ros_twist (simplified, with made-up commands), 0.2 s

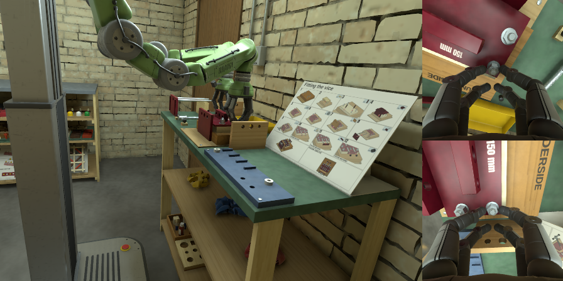R 559 -102 948, 0 0 -100, 100 -4 0, 21, tips 18 -19 146, 18 18 147, -18 10 146, -18 -10 146. L 578 84 947, 0 0 -100, -40 92 0, 21, tips 20 19 146, 18 -19 146, -18 -10 145, -18 10 145. Base. Camera 93 -975 1153, 37 88 -29, 93 -36 8

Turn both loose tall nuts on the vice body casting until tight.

right_twist: {linear: {x: -0.001, y: 0.000, z: 0.090}, angular: {x: 0.00, y: 0.00, z: 0.00}}
right_gripper: {position: 0.025}
right_thumb: {thumb_x: 0.000, thumb_y: 0.007, thumb_z: 0.000}
right_index: {index_x: 0.000, index_y: -0.007, index_z: -0.003}
right_middle: {middle_x: 0.000, middle_y: 0.013, middle_z: 0.000}
right_ring: {ring_x: 0.000, ring_y: -0.012, ring_z: 0.000}
left_twist: {linear: {x: -0.003, y: 0.003, z: 0.070}, angular: {x: 0.00, y: 0.00, z: 0.03}}
left_gripper: {position: 0.025}
left_thumb: {thumb_x: 0.000, thumb_y: 0.000, thumb_z: 0.000}
left_index: {index_x: 0.000, index_y: 0.006, index_z: 0.001}
left_middle: {middle_x: 0.000, middle_y: -0.010, middle_z: 0.001}
left_ring: {ring_x: 0.000, ring_y: 0.012, ring_z: 0.001}
cmd_vel: {linear: {x: 0.000, y: 0.000}, angular: {z: 0.00}}
